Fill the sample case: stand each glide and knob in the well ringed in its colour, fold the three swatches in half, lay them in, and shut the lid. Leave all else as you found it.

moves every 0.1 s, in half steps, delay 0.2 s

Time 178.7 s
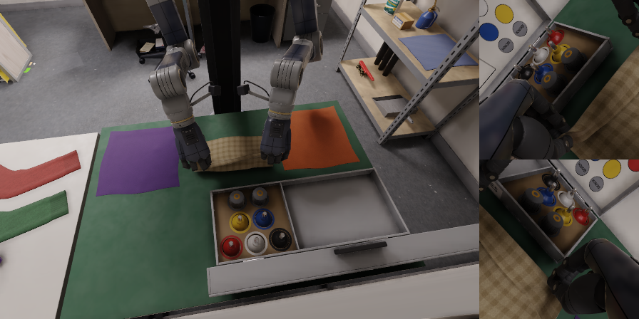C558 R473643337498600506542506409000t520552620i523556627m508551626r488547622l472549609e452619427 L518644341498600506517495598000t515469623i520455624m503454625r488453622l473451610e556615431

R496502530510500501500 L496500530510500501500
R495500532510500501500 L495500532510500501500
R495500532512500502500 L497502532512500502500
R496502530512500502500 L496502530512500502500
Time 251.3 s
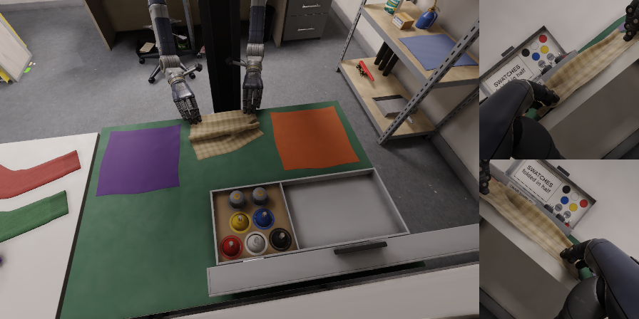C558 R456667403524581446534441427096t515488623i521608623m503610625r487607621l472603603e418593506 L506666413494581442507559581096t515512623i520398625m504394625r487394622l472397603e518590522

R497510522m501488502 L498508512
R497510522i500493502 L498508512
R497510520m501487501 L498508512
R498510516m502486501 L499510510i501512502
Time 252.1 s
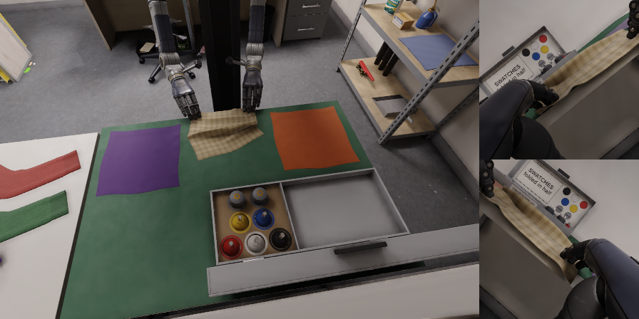C558 R455667407525581446534441427096t515488623i521607624m504608625r487607621l472603603e418591507 L506666415494581441507559580096t515512623i521396624m504393625r487394622l472397603e518590522

Rm501485502 Li501513503m500502501
Ri501492502
Rm501485502
hold
Rm501485502
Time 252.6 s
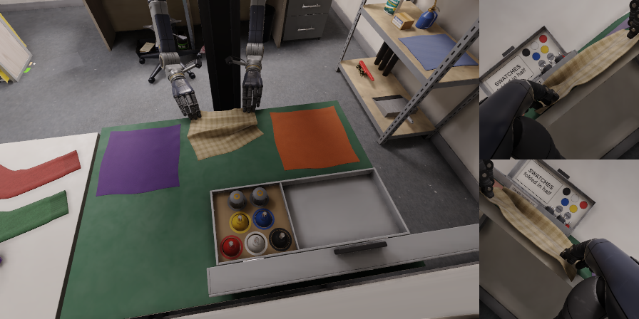C558 R455667407525581446534441427096t515488623i521606624m504608625r487607621l472603603e418590508 L506666415494581441507559580096t515512623i521396625m504393625r487394622l472397603e518589522

Lm499502500
Ri500492502m501485502
Ri500491503
Ri500490503m501484502
Ri500489503
Ri500488503
Ri500488503m501485501 L497510510
Ri500488503 L496510512m500502501
Ri500487503 L496510516
L497510518
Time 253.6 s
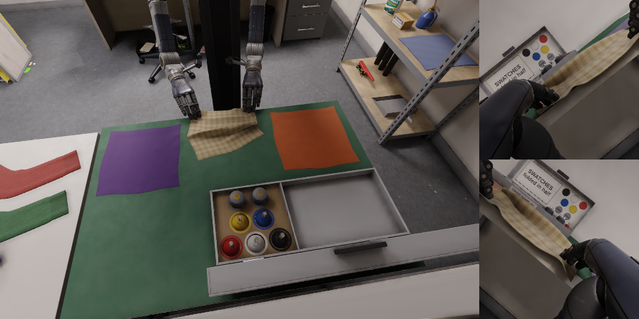C558 R455666407525580446534440427096t515488623i521604625m504606625r487607621l472603603e418590508 L506666415494581441507559580096t515512623i521396625m503393625r487394622l472397603e517589522

Rm501487501 L497510518
L496510516m501504500
L496510514
hold
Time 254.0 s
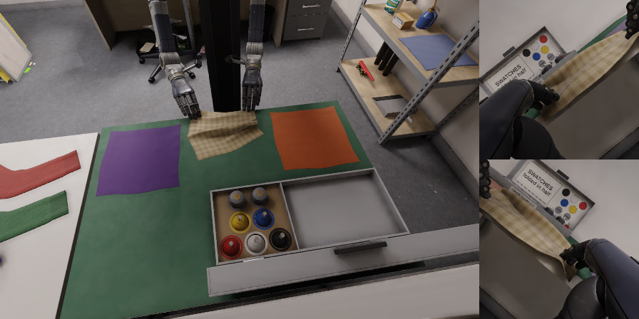C558 R456666407525580446534440427096t515488623i521604625m504605625r487607621l472603603e418590508 L506666417494581441507559580096t515512623i522396625m503392625r487394622l472397603e517588523

Rm501488501 Li499498499m500507501
L500506502i499496499m500508502
Li499496499r501500500
Lm501509502
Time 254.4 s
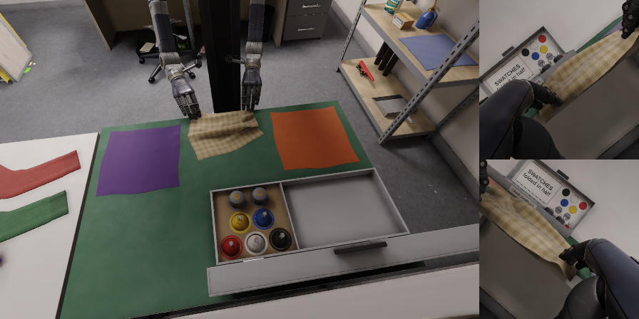C558 R455666407525580446534440427096t515488623i521604625m504605625r487607621l472603603e418590508 L505667418494581442507559581096t515512623i521405627m504390624r487393621l472397603e517588523

Rm501489501 Li500494499m501510502
Li500493498
Li500494498m500511502
Li500496499
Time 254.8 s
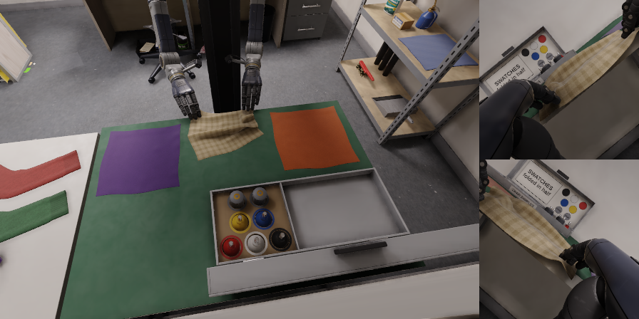C558 R455666407525580446534440427096t515488623i521604625m504605625r487607621l472603603e418590508 L505667418495581442507559581096t515512623i521398626m504390625r488393621l472397603e517588523

Rm501490502 Lm500512502
hold
Lm501513502
Rm501490501
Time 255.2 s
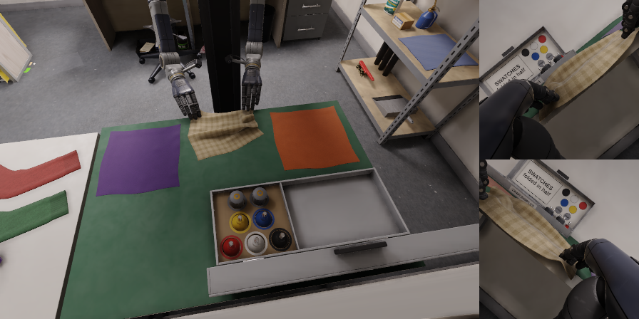C558 R455666407525580446534440427096t515488623i521604625m504605625r487607621l472603603e418590508 L505667418495581441507559581096t515512623i521396625m504391625r488393621l472397603e517588523

Lm501514502
hold
Lm500514502
Lm500515502
Ri499488503
Rm501491501
Lm501515502
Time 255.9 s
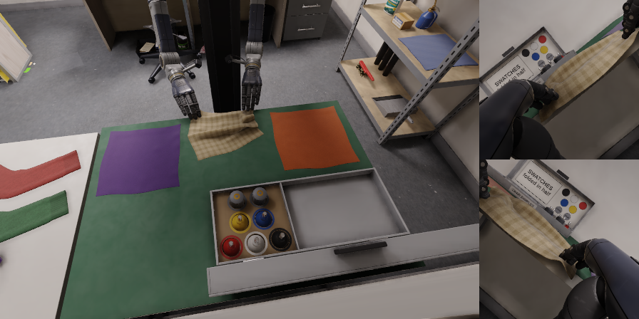C558 R455666407525580446534440427096t515488623i521604625m504606626r487607621l472603603e418590508 L505667418495581441507559580096t515512623i521394624m504393625r488393621l472397603e517588523

hold
Lm501516502
hold
Lm500516501
hold
Li500501500
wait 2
Rm501491500
Ri500488503
hold
Rm500492501
Ri500487503
hold
Lm501515502
hold
R497508508502500502500m500493502 L499502504502500500500
R497500508500500502500i501487503 L499494504498500500500
R497494508498500502500 L500488502496500499500m500513501
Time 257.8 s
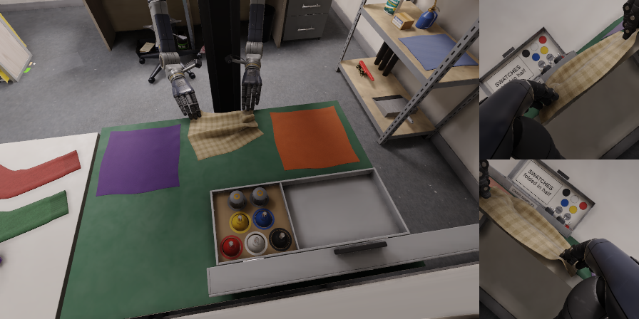C558 R456666407525580446534440427096t515488623i521604625m504606625r487607621l472603603e418590508 L505667418495581441507559580096t515512623i521395624m504394625r488393621l472397603e517588523

R499490506496500501500 L500484500496500499500m500507500
R500488502494500499500i500494501m500498500 L500480498494500499500m499491499
R502486500494500499500i500507499m500503499 L500482498492500499500m499487499
R500490500496500499500i500512497m500506499 L503488496m500489499
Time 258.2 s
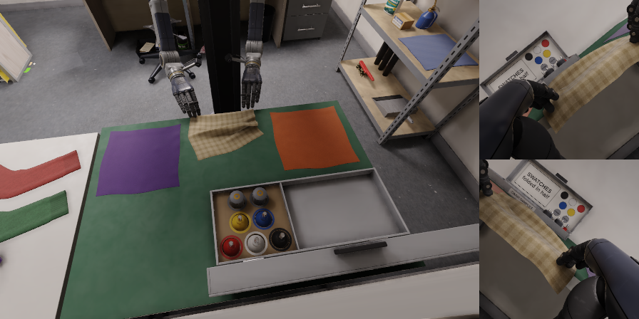C558 R455664408525578443534438429093t515488623i521592628m504599627r487607621l472603603e419589509 L505663418495578438508562578096t515512623i521395624m505407627r488393621l472397603e517586524

Ri500511497m500506499
hold
hold
R503502496498500500500t500510501i500497500m500495500r500495500l500496502 L499502496498500500500t500495502i500509502m500504500r499505500l500504502
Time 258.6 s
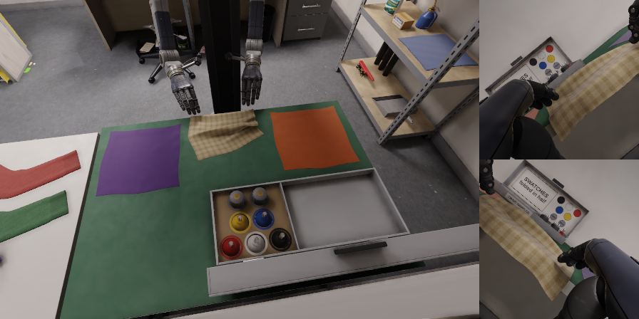C558 R455662408525577441534436431096t515488623i521600626m504605626r487607621l472603603e419588509 L505661418495577436508564576096t515512623i521395624m504394626r488393621l472397603e517586524

R505502493496500497500t500517501i500490500m500488500r500488500l500490505 L499502492496500499500t500488502i500517502m500511500r499512500l500510505
R506500489494500497500t500515501m500488500r500488500l500490505 L500502486494500501500t500488501i500515501m500511500r500512500l500510505
R506500487492500497500t500513500i500494498m500488500r500488500l500489503 L500502484492500503500t500489500i500510500m500511500r500512500l500511503
R506502485491500495500t500506500i500492499m500488500r500488500l500491502 L500502484490500503500i500508500m500512500r500512500l501509502
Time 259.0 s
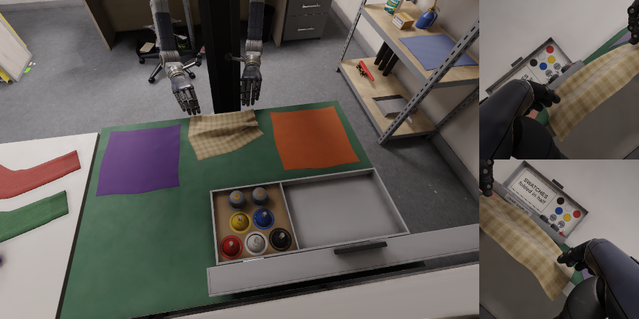C558 R455663408526576440533435432086t515498624i521597627m504600625r487600622l473597606e420589509 L505661417496576435508565575091t515508624i521404626m504399626r487399622l472403606e517587524

R506500485491500495500t500502500i500496500m500494500r500494500l500496501 L501502482490500501500i500504500m500512500r500510500
R506500487493500495500t500513499i500494500r500495500 L501504482492500501500t500497499i500503500m500505500r500505500l500502500
R506502487493500495500t500503500m500497500r500497500l500499500 L501502482492500501500t500501500i500500499r500503500
R506502487493500495500t500510499i500493500m500495499r500497500 L500502484492500501500t500489500i500507499m500503499
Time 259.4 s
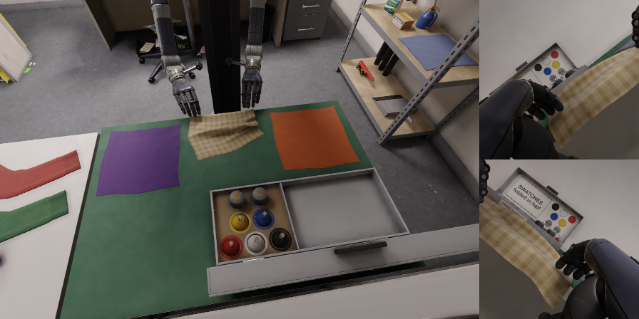C558 R457662404528571436531430436063t515509624i521587625m504585625r487586622l473586610e421593507 L505661413495571430507571571065t515496625i521417626m504415626r487415621l473415609e518591521

R506500485492500497500t500496500i500498500m500497500 L502502484490500503500t500499500i500501500m500502500r500501500
R506500487492500497500 L502504484492500503500t500498499
R506500485493500495500 L501502482492500501500t500494499i500502500m500502500
R506502487493500495500 L501502482492500501500t501477497i500511499m500506499
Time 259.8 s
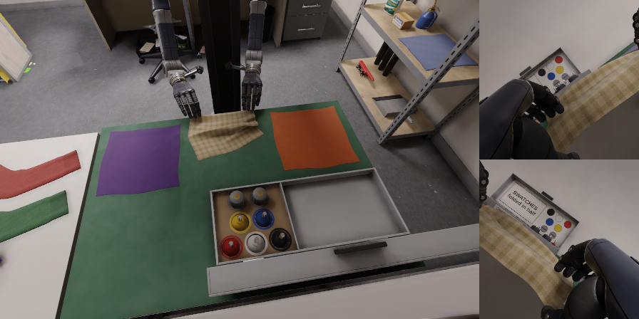C558 R458662401531566431528425441051t515515624i521581625m504582625r488583622l473584610e422597504 L505662409494565424506576565057t515491625i521420625m505418625r487418622l473416609e518596518

R506500487491500495500 L500504484492500501500t500496500i500501500m500501500
R506502489492500497500 L500502486492500501500t500506500i500494500m499497500
R506502489494500497500 L500502488494500501500t500511501
R503500492496500497500 L499500490494500501500m500498500
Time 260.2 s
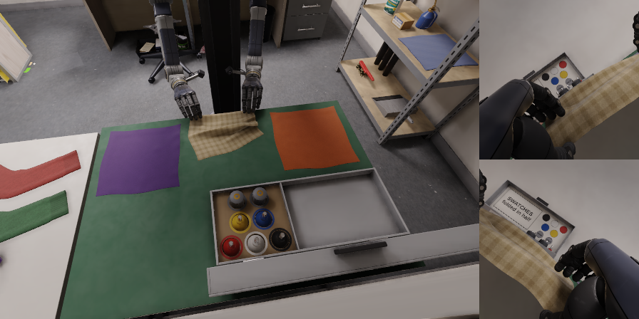C558 R459662398533561428526420445055t515512624i521582625m504582625r488583622l472585610e423600501 L505662406493561421506579561038t515477623i521426625m505422625r487418622l473416609e518599515

R503500494 L501502494i500499500
R501500496498500500500 Lt500501500
L500500498
R500500500
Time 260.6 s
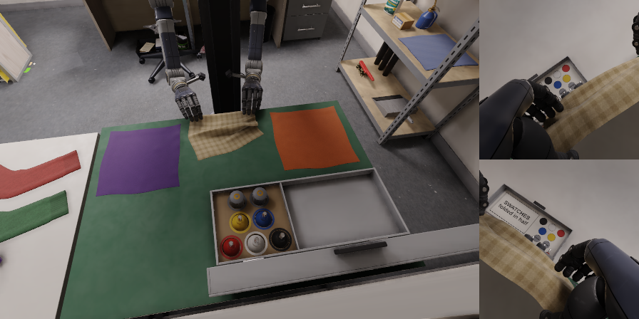C558 R460662396534558426524418448055t515512624i521582625m504582625r488583622l472585610e424602499 L505662403493557418505582557055t515488624i521418625m504418625r487418622l473416609e519601513

hold
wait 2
R500500502
hold
hold
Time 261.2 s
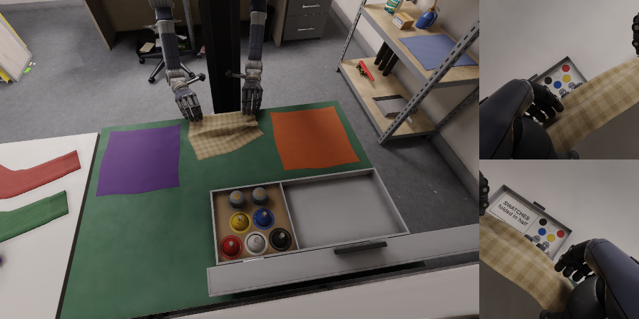C558 R460662396534557425524418448055t515512624i521582625m504582625r488583622l472585610e424602499 L505662403493557418505582557056t515488624i521418625m504418625r487418622l473416609e519601513

hold
R500502500 L500504500
R502510500 L500512500
R502516500 L500518500
R500518500 L502520500
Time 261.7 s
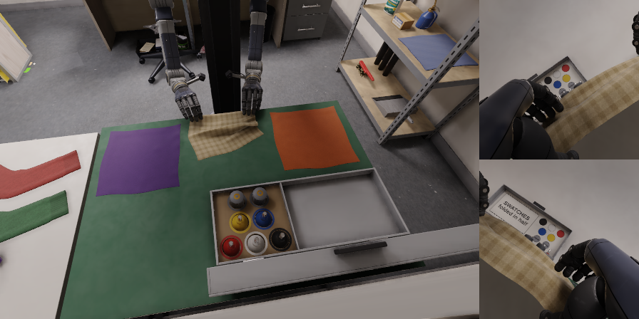C558 R460663397534557425524418448055t515512624i521582625m504582625r488583622l472585610e424602499 L505663403493557418505582557056t515488624i521418625m504418625r487418622l473416609e519601513

R500516500 L502518500
R500514500 L502516500
Rm500498500 L500512498502500500500i500502500
Ri500497500 Li500504500m500504500
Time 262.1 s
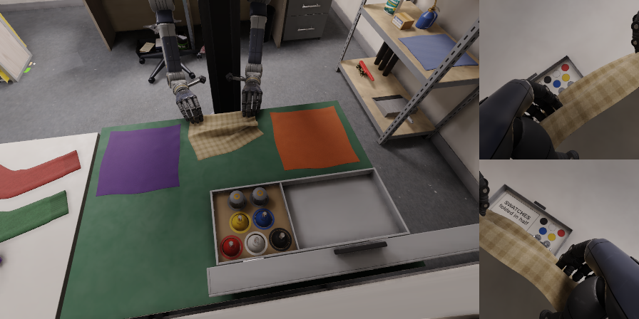C558 R460665397534556425524417449057t515512624i521584625m504584625r488583622l472585610e424603498 L505666403493556418505583556058t515488624i521416625m504415625r487417622l473416609e519603511

Ri500496500m500496500
Ri500495500 Li500505500m500505500
Rm500495500r500499500 Li500506501m499506501r500501500
Ri500494501
R501508496m500494500 L501510496i500507500m500506500
R501508492i499494500 L503512492m500506500
R502508486i499494500 L504510488m500507500
R503510482m500495499 L502512486i500506500
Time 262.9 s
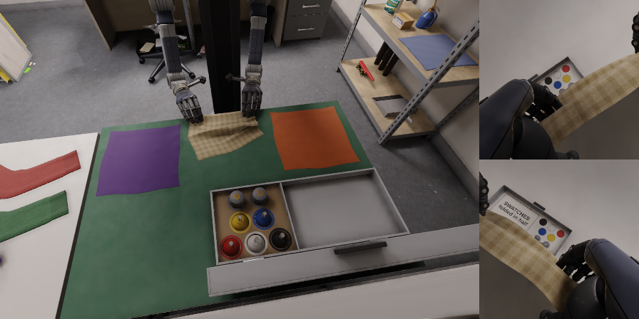C558 R460665397535556424524417450057t515512624i521584626m504584626r488582622l472585610e424604497 L505666403493555417505583555057t515488624i521416626m504416626r487418622l473416609e519604510

R503510478i500495500 L503512482
R501510476 L505512480
R501510478m499498501 L505512480
R503510480 L505512480
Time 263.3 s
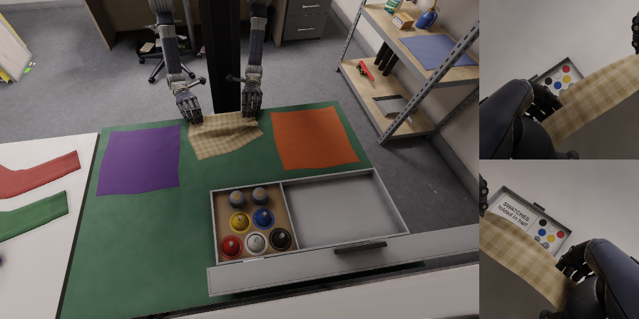C558 R461665395535555424524417450054t515512624i521581625m504580624r488582622l472585610e424605496 L505665402493555417505583555055t515488624i521419625m504419625r487418622l473416609e519604509

R503510482i500497500 L505510482m500503500r500499500
R502510484m499499501 L504510484i499502500
Ri500498500
R501508492m500500501 Li499501501m500502501
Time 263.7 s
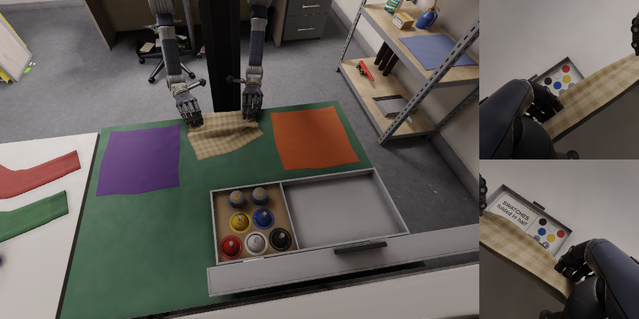C558 R461665392535555424524417450054t515512624i521580625m504580624r488582622l472585610e424606495 L506665400493555417505583555054t515488624i521420625m504419625r488418621l473416609e519605509

Rm500500501 L503510492
R501508494i500499500m500500501 Li500501501m500502501
Rm500499501 Li500501500m500502500
hold
Lm500501500
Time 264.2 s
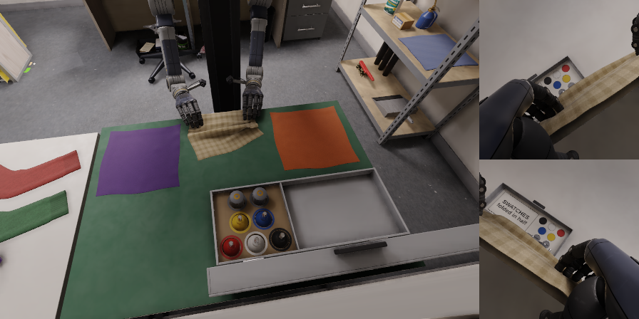C558 R461665391535556425524417449055t515512624i521581625m504582626r488582622l472585610e424606495 L506665399493556417505583555055t515488624i521419626m504419625r488417621l473416609e520605508

R501502496 L501504494
R501496496 L503498496
R502490498i500499501 L502492498i500501499
R501486504504500501500 L499488504
R500486514i500501500m500501499 L498486512502500500500i500499499m500499500
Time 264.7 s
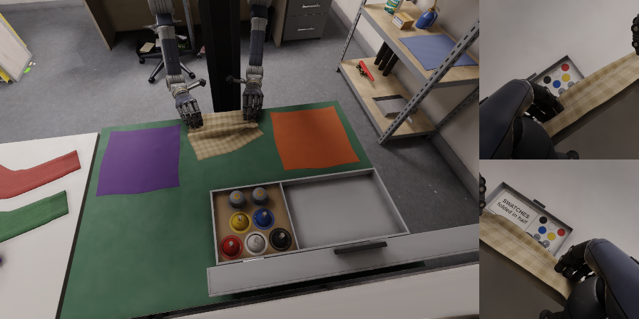C558 R461664391534557425524418449054t515512624i521580625m504581626r488582622l472585610e424606495 L506665399493557418505582556054t515488624i521419626m504419625r488417621l473416609e519605509

R497492520i500501499 L499492518504500501500i500498500
R497496520 L500496516
R497498518502500500500i500501500 L498498512m500499500
R500500512 L499498508
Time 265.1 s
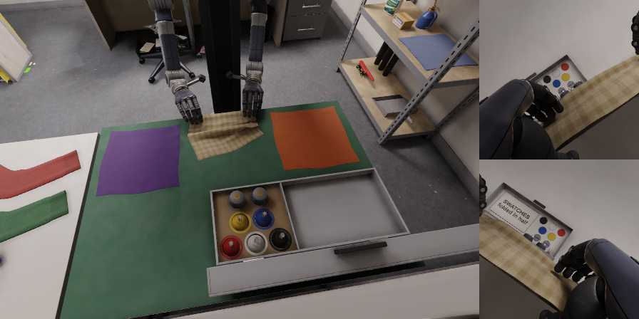C558 R460662394534558426524419447055t515512624i521581625m504581625r488582622l472585610e423602499 L506662402493559419505581558055t515488624i521418625m504419625r488417621l473416609e519602512

hold
hold
hold
R500496500 L500496500
R498492500498500500500 L500492500
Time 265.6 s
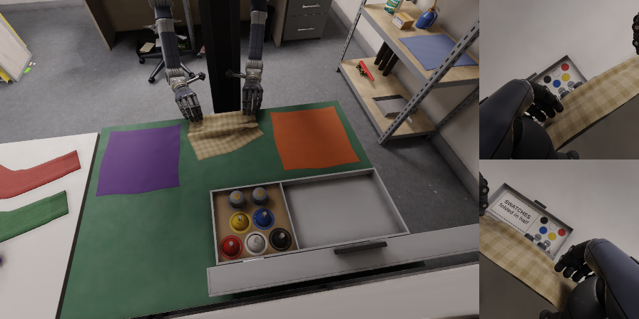C558 R460662396534559427524419447055t515512624i521582626m504582625r488582622l472585610e423601500 L505662403493559419505581558055t515488624i521418625m504418625r488417621l473416609e519601513

R498486500 L500488502
R500484500498500498500 L500484502498500502500
R502482502 L500482500
R502480500498500500500 L500482500
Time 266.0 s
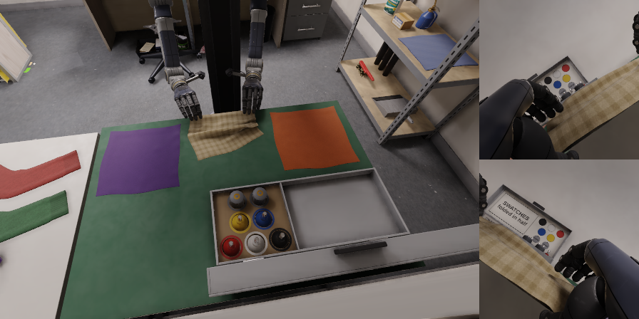C558 R460659396535558426524418447055t515512624i521582626m504582625r488582622l472585610e423600501 L505659403493558419505582558055t515488624i521418625m504418625r488417621l473416609e519600514

R500482500 L500480500
R500482500 L500482500
R500484502 L500484500
R500486502 L500486500
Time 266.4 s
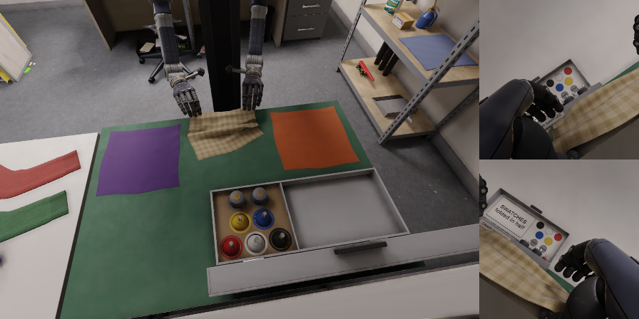C558 R460656396535557425524418448055t515512624i521582626m504582625r488582622l472585610e422599502 L505656403492558419505582557055t515488624i521418625m504418625r488417621l473416609e519598516

R500490500 L500488500
R500492498 L500494502
hold
L500498500
